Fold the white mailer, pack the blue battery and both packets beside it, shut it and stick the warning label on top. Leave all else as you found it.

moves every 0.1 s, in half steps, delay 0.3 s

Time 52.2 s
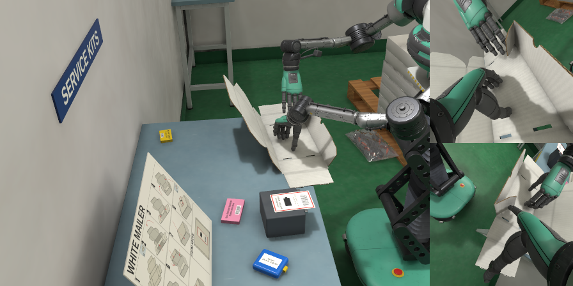C534 R561733667500595532500532405096t517469614i526640601m504655601r482645597l462623585e631689710 L548741610491600499520501402064t514491624i520409625m504415625r487413621l472411609e616678533

R439510569493526502500 Li501503501
R427512555494528500500m500503496 Lt502499501
R415510533497532500500 Lm500499500
R406508513499538501500
R401508498500538500500 Li501502500
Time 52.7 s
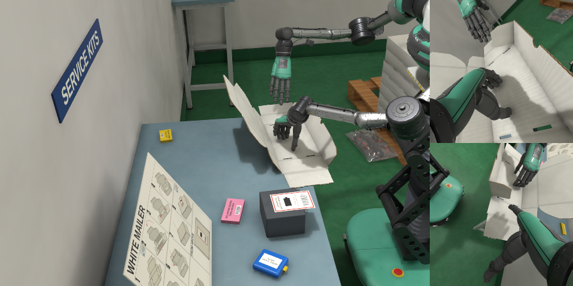C534 R551731690505598521477522405096t517469614i527643597m504654601r482645597l462623585e631685715 L548741610491600499520501402065t514492624i520410625m504415625r487413621l472411609e616678533

R405508488501536501500 Lt501498500i501503500
R424508465504526501500 Lt502496500m500501500
R447510445507514498500 L504526493
R472512439508498497500 Lt501497500
R495512446508486497500
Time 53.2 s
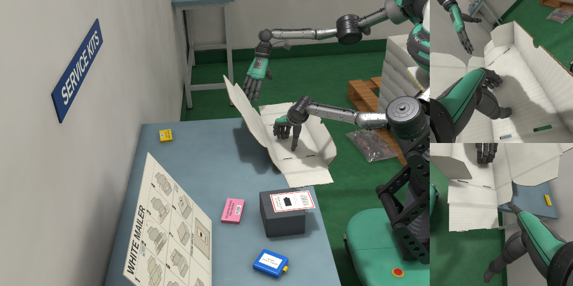C534 R528733691512598517447521418096t517469614i527644597m504654602r482645597l462623585e614676701 L548741610491600499520501402065t514492624i520410625m504414625r487413621l472411609e616678533

R515512473508476497500 Lt501499501i501503501m500499500
R528508493508474497500
R545494498510484495500
R562480489512498492500i500499501
R574470473514510491500i502498501 Lt501496500i501504500m500501500
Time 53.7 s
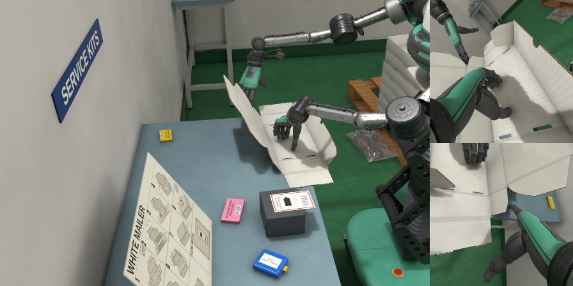C534 R526736680513596526455529415096t517469614i527644596m504654602r482645597l462623585e611675695 L548741610491600499520501402065t514492624i520409625m504415625r487413621l472411609e616678533

R576466459515520490500 Lt501491500i501505500m500502500
R572468449512526490500i504500499 Lt502490500i501506500
R564476440511528491500i504502498 Lt502492500
R550486429510530490500i503501500 Lt501494500i501505501
R535496418507534490500i502499502 Lt501496500i501504501m500499500
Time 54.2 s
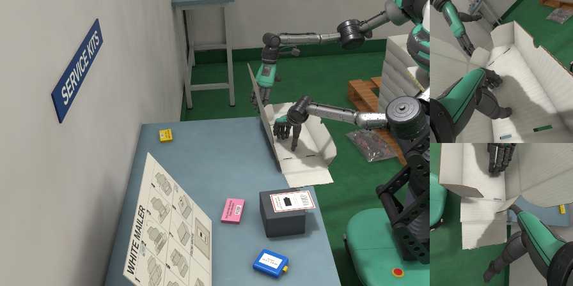C534 R545729675521591535453541422096t517469614i526642598m504654602r482645597l462623585e622685704 L548741610491600499520500402064t514492624i520410625m504415625r487413621l472411609e616678533

R517508414504536493500i499498503 Lt501497500
R505516418503534497500i498501500 Lt501498500i501503500
R495522429501530499500i497502498m502506492 Lt501499500m500499500
R488522445500526497500i499502498m503506492
R489516471499516499500m504505492
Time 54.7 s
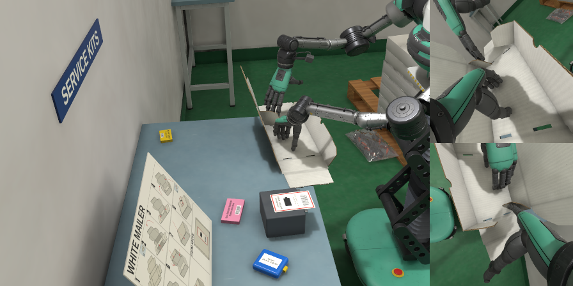C534 R556727655537587533435549443096t517469614i528641599m503654602r482645597l462623585e622689695 L548741610491600499520501402064t514491624i520409625m504415625r487413621l472411609e616678533

R494506489m503505492 Lt501499500
Ri500500499m501505492
Ri500501499m498505492 Lt501500501i501502501
Ri500500499m496502495 Lm500499500
Rm494498503
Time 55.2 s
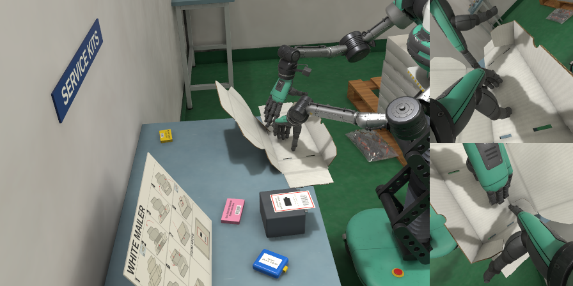C534 R555730645542587527427550454096t517469614i527644597m507658596r482645597l462623585e620690690 L548741610491600499520501402065t514492624i520409625m504415625r487413621l472411609e616678533

Rm494491512
R497500506501496499500m496486517 Lt501498500i501503500
R508494532501484499500m500486516 Lt501495500i501504500m500501500
R516486562500470500500m504487513 Li501505500
R510488580499464501500m507494507 Li501504500
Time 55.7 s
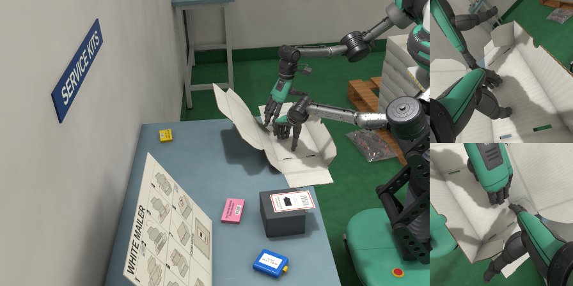C534 R555730645542587527427550453096t517469614i527643596m501657597r482645597l462623585e620690690 L548741610491600499520501402065t514492624i520410625m504414625r487413621l472411609e616678533

R497496585497464503500m504504497 Lt501497500
R483504583493466505500m501509491 Lt501498500
R473510582490468507500m499508491 Li501503501
R469514578485474510500 Lt501499501m500499500
R474514575481480512500m499502498
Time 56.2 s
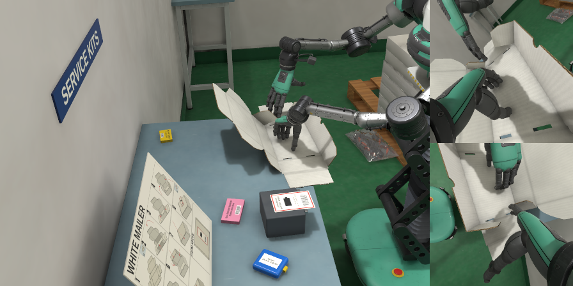C534 R557728663531588536442547434096t517469614i527643596m506647609r482645597l462623585e626689704 L548741610491600499520500402065t514492624i520409625m504415625r487413621l472411609e616678533

R497512574475484515500
R522508573471490517500 Li501502500
R545506563470496518500 Lt501498500i501503500
R559506554470502518500 Lt501495500i501504500m500501500
R572510543472506518500
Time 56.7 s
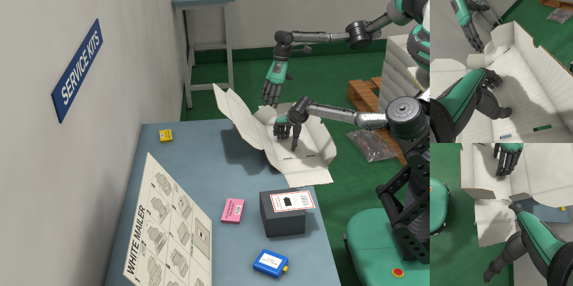C534 R553731683514596524453527416096t517469614i527643596m504653602r482645597l462623585e636688716 L548741610491600499520501402065t514492624i520410625m504414625r487413621l472411609e616678533

R582514532475510515500 Lt501496500
R587516527475510512500 Lt501498500i501503500
R580516525476510511500
R550512517486506506500 Li501503501m500499500
Lt501499501
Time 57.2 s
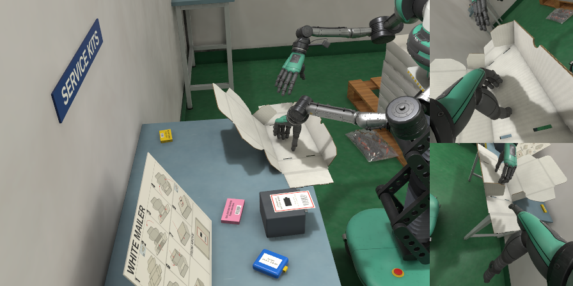C534 R571733694497600497447496415096t517469614i527643596m504653602r482645597l462623585e667689728 L548741610491600499520501402065t514492624i520410625m504415625r487413621l472411609e616678533

R499504499499500499500
R496502499
Li501502500
R501506499501502499500 Lt501497500i501503500
R524528503500510500500 Lt501496500m500501500
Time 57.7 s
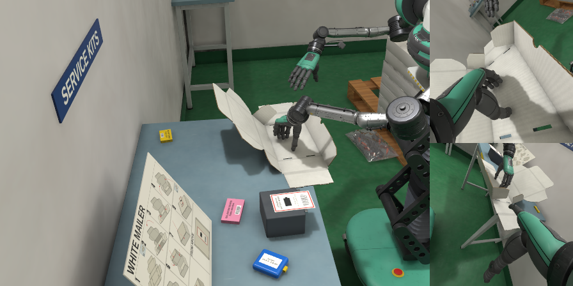C534 R580735697492599488445486418096t517469614i527643596m504653602r482645597l462623585e677690728 L548741610491600499520501402065t514492624i520410625m504414625r487413621l472411609e616678533

R548552507496518502500
R558564508496522502500 Lt501497500
R553564505497522503500 Lt501498500
R534564499499520501500 Lm500499500
R515562490500518500500 Lt501499501i501503501
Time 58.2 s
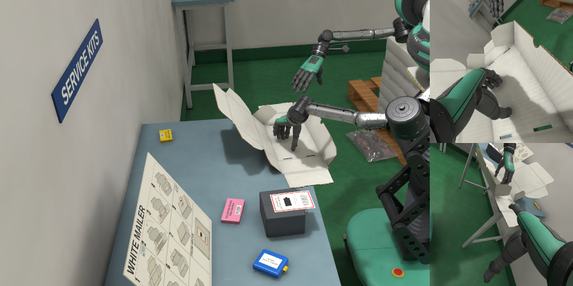C534 R585740698490599488439484422096t517469614i527643596m504653602r482645597l462623585e684691726 L548741610491600499520501402065t514492624i521410625m504415625r487413621l472411609e616678533

R504562484500516500500
R499558483500516500500
R484542485500512500500 Lt501499500i501502500
R468524490 Lt501497500i501503500m500501500
R456506492501502499500 Lt502495500i501504500
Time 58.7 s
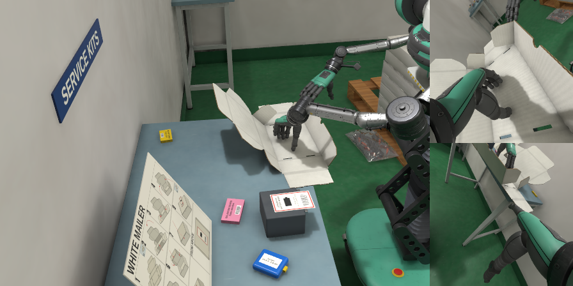C534 R594758696487598488425482436096t517469614i527643596m504653602r482645597l462623585e696696715 L548741610491600499520501402065t514492624i520410625m504414625r487413621l472411609e616678533

R452492493501502499500 Lt502496500
R460474496 Lt501497500
R472462498 Lt501498500i501503500
R476456499 Li501503501
R470452503r500500501 Lt501499501m500499500
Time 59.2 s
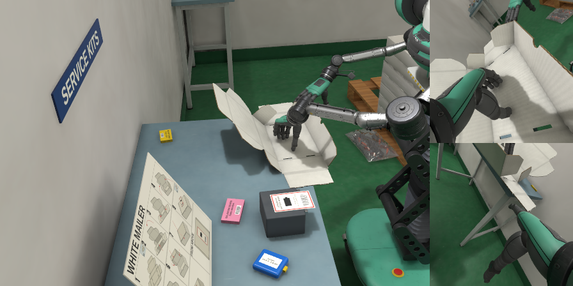C534 R585762694487599490422483439096t517469614i527643596m504653602r482645597l462623585e688699714 L548741610491600499520501402065t514492624i520410625m504415625r487413621l472411609e616678533

R460454501r500501500
R450454498499502501500m500502498 Li501502500
R456450483497504503500
R466444469496506504500i498502498m500501499r500499500 Lt502498500i501502500
R476446456496508504500i497502498m500499500 Lt502498500
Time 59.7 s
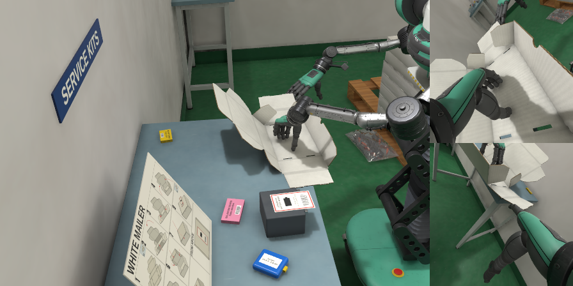C534 R577750694487599490422483439096t517469614i528642598m504653603r482645597l462623585e682698717 L548741610490600499520501402065t514492624i520410625m504414625r487413621l472411609e616678533

R477450448495510506500i498501499m500499501
R477458443495510509500i499501500
R475464439495512509500i502501500 Lt502499500
R478468433496514507500i505501499e491528454
R481474436496514507500i507501499e492530449
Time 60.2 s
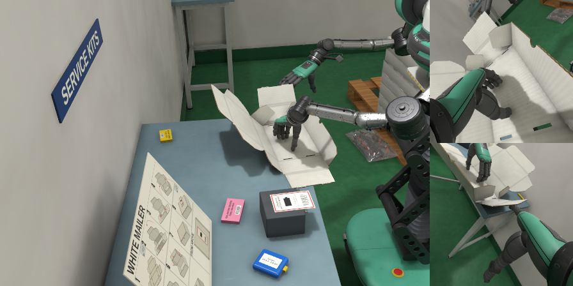C534 R569736684481597487419477446096t517469614i524643597m504654601r482644597l462623585e678701715 L548741610490600499520501402065t513492624i520410625m504414625r487413621l472411609e616678533

R486484459497510506500i508504493e495518468 Lt502499501
R492496485499504501500i506505493
Ri502505493
Ri496502496
Ri492502496
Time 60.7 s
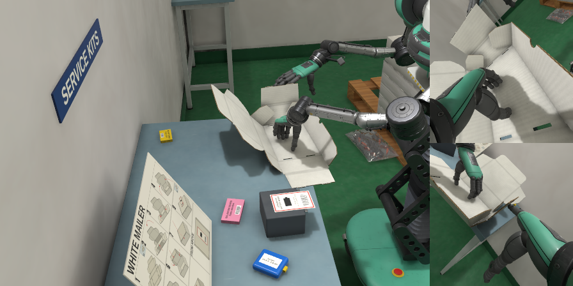C534 R564729670474596487415470455096t517469614i531645595m504654602r482645597l462623585e676706706 L548741610490600499520501402065t513492624i520410625m504414625r487413621l472411609e616678533

Ri490503495
Ri492505492
Ri498505492
Ri506504494
Ri507500500
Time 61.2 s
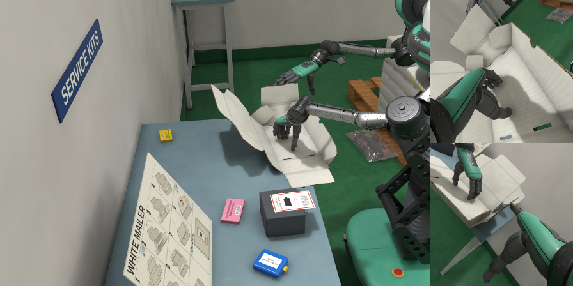C534 R564729670474596486415470455096t517469614i523647592m504654602r482644597l462623585e676706706 L548741610490600499520500402065t513492624i520410625m504414625r487413621l472411609e616678533

Rt500504503i504490514m500493507r500492508l500498502
Rt499510506i501478525m501480516r502452523l503483513
Rt498516508i500464531m502463521r506409505l512441516
Rt498514506i500467523m502463516r507409466l516421486
Rr505445447l512438463
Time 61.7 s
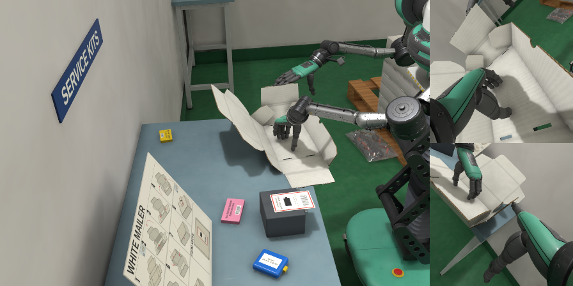C534 R564729670474596486415471455096t517471616i524645596m504650606r482640602l462622586e676706706 L548741610490600499520500402065t513492624i520410625m504414625r487413621l472411609e616678533

Ri500488505m500488502l505473463
Ri500494502l501496481
Rr500501497
R500500494494506497500t500506502i500491501m500493500r500500499l501500496
R504500487483514498500t500511502i500493501m500488500
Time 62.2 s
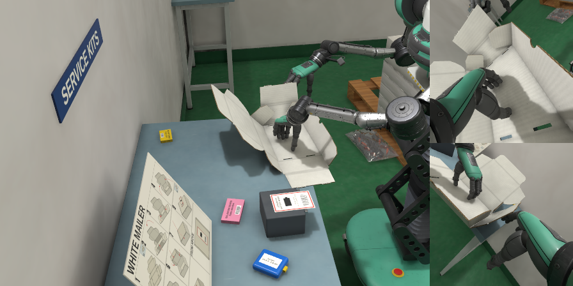C534 R564729670474596486415471455096t515487623i524607624m506609625r490540570l478539567e676706706 L548741610490600499520500402065t513492624i520410625m504414625r487413621l472411609e616678533

R505500480476522497500t500511501i500495500m500489500
R506500479473524497500t500505500i500497500m500495500
R506500479473526497500t500502500m500498500
R506500479473526497500t500506501i500496500m500495500r500500499l500500499
R506500476473524497500t501514502i500493501m500492500r500500497l500500497
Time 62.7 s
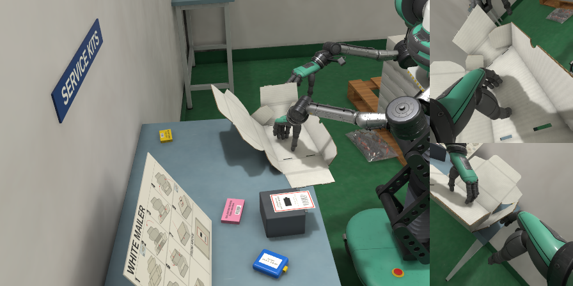C534 R566729667474594477410467470083t515498625i523596626m506596625r490540566l479539560e681708699 L548741610490600499520500402065t513492624i520410625m504414625r487413621l472411609e616678533

R506500476474526498500t501517501i500492501m500491500l501500497e530504459
R508502477476528502500t500496499i501503500m500503500r500500501l500500501e534498466
R508502477478528506500i501506499l500500502e540496460
R508502477479528508500i501507499e539496449
R505502477480530506500t500495499i501505499e537494439
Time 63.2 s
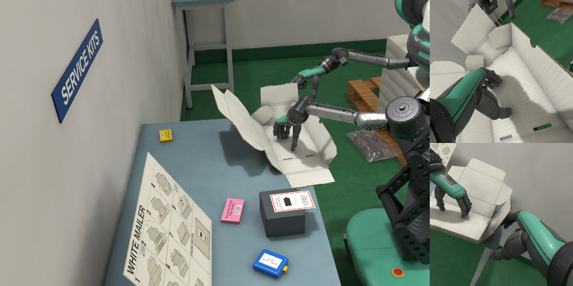C534 R568728660468587461406466501061t516512626i523588626m506587625r490540563l479539557e689710686 L548741610491600499520500402065t513492624i520410625m504414625r487413621l472411609e616678533

R498500479485530508500i501503499m500501500e529492434
R488498481490526510500e516492433
R480498484496518510500e500498450
R470498488500510511500i501500500e485506481
R463498493503504511500i501499500e473510505
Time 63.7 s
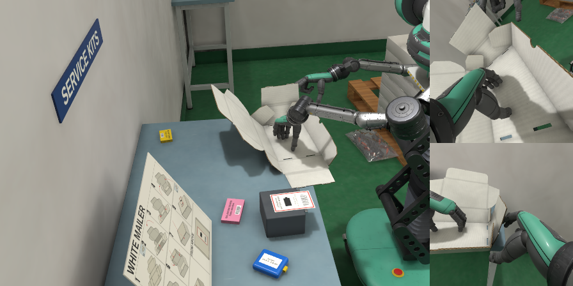C534 R569728655451576458413462532081t515500624i523597625m506594625r490540566l478539559e697708670 L548741610491600499520500402065t513492624i520410625m504414625r487413621l472411609e616677533

R459498494505502510500i501498500e468510514
R467498497505502507500e474508511
R483500498i501498501e487504505
Re496502502
Rt500503501
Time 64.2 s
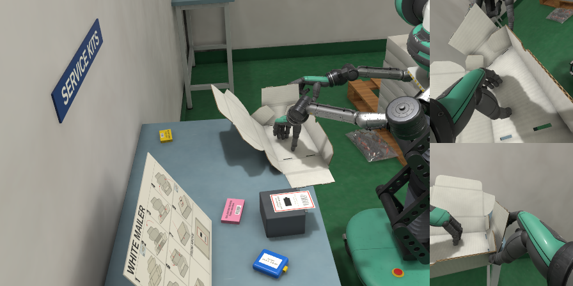C534 R560726652441571463420453538082t515498624i524596625m506594625r490540566l478539559e691710670 L548741610490600498520500402065t513492624i520410625m504414625r487413621l472411609e616678533

Ri500499500
R492502500501494501500
R486500503503488503500e483504566
R483498501509482505500t500503500e476502587
R488496495516478506500t499504500
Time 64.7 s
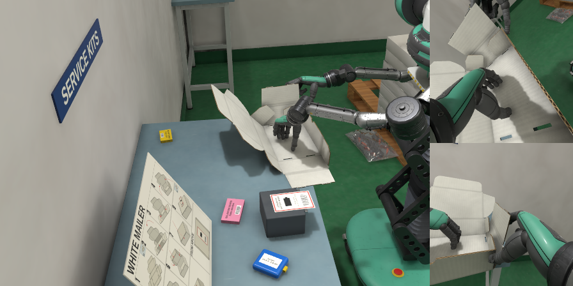C534 R560726652440571463420452537081t515498624i524594625m506594625r490540566l478539559e691711670 L548741610490600499520500402065t513492624i520410625m504414625r487413621l472411609e616678533

R492496488521478506500
R494496486524480506500t499505500
R495496485528484505500
R497496483533490503500t499504501i500501500
R497498483533494500500t499504501
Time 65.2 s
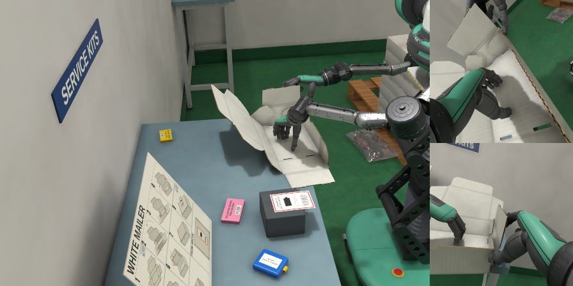C534 R558725651444574463418444514080t515499624i524593625m506594625r490540566l478539559e685710691 L548741610490600498520500402065t513492624i520410625m504414625r487413621l472411609e616678533

R495500482532494497500
R494502480531492493500
R491504481531490490500
R492504485525492491500i502501500
hold
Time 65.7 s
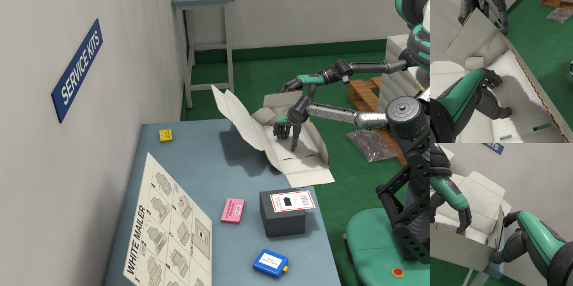C534 R558725648446582482418444491080t515499625i522594625m506594625r490540566l478539559e680710693 L548741610490600498520500402065t513492624i519410625m504414625r487413621l472411609e616678533

Rt499505500
R496504496i503501500
hold
L505512491t502500501i502501501m500499501r500499500l500499500
L509484487t502505501i502497501m500494501r500495500l500495498
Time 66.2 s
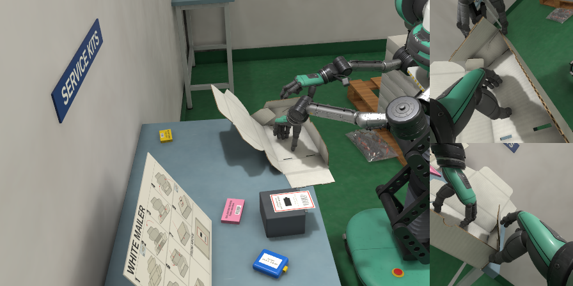C534 R558725647450586489416448482080t515499624i522595625m506594625r490540566l478539559e676710694 L548741610490600498520500402065t513492624i519410625m504414625r487413621l472411609e616678533

Ri503499501 L512450484t502512500i502493501m500489500r500489500l500491497
Ri502497501 L511412480t501513500i500491500m500488500r500489500l500491496
Rt500501501 L508398480500498500500t500509499m500492499l500495498
Ri500495501 L499396483501492501500l500497499
Rt500500501 L478402488504480501500
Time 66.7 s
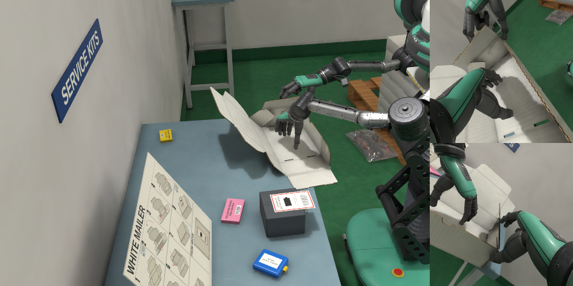C534 R557726646450586489416449482079t515502624i525598625m506594625r490540566l478539559e676711694 L550732607491600498520500402084t515502625i521403626m504404626r487403622l472403606e618674527

Rt500499500i499495500 L452412496507466504500
Rt500497499 L432418502509456505500e480468506
Ri499501499 L424420506510452507500
L422420507512450508500
Ri499503500 L423420510510450510500
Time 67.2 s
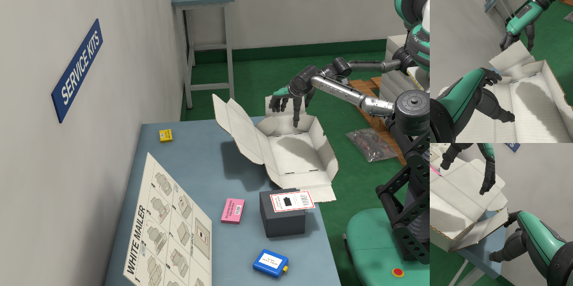C534 R557726646450586489416449482077t515501625i525591626m506594625r490540566l478539559e676710694 L542707604488599501542506409090t515506624i521401626m504400625r487401622l472401605e616666523

L420426507510448510500
L418438509510448510500
L418460509510448510500
L415482509510446510500
L414498510510444510500
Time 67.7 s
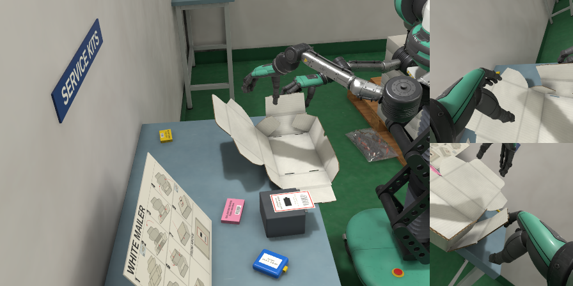C534 R557726646450586489416449482080t515499624i523595626m506594625r490540566l478539559e676710694 L520687606480598503577518439090t515506624i521401626m504400625r487401622l472401605e608659532

L414506510510444510500e475490580
L420514510510448510500e478488586
L428522507507456510500e482486587
L446534505505470507500e489496577
L465546503502484504500
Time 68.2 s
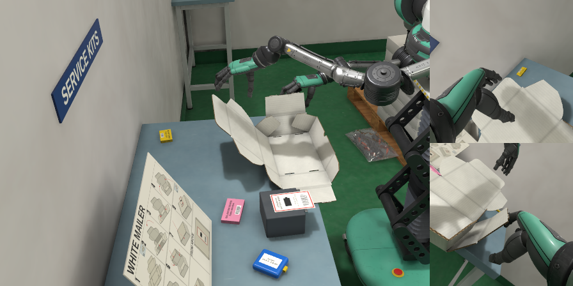C534 R557726646450586489416449482080t515499624i523595626m506594625r490540566l478539559e676710694 L497685609472596502595528485090t515506624i521401626m504400625r487401622l472401605e601656551

L477558501
L482562499499498501500
L487548499
hold
L500506500
